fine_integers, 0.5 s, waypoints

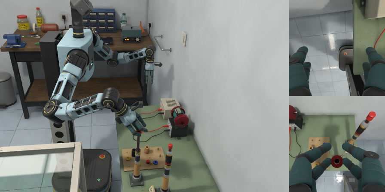R 412 -543 1078, 61 8 -79, 12 -99 0, 20, tips 19 -18 131, 19 18 131, -19 19 131, -19 -19 131. L 497 254 930, 0 0 -100, 0 -100 0, 112, tips 19 66 131, 19 -66 131, -19 -66 131, -19 66 131. Base. Camera 357 -1455 1810, 6 85 -52, 100 -4 5
41213,-54297,107828,-29238,-1763,-10115,2021,1859,-1825,13099,1857,1816,13111,-1857,1903,13133,-1857,-1889,13100,49692,25370,93019,-31403,-2,35,11170,1858,6609,13105,1857,-6608,13104,-1857,-6608,13104,-1857,6612,13102,0,0,0

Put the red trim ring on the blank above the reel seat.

41248,-54285,100057,-29234,-1755,-10141,2098,1859,-1895,13129,1857,1850,13120,-1857,1326,12983,-1857,-1288,13000,49658,25385,93031,-31411,-15,24,11170,1858,6609,13105,1857,-6608,13104,-1857,-6608,13104,-1857,6612,13102,-2,-8,1
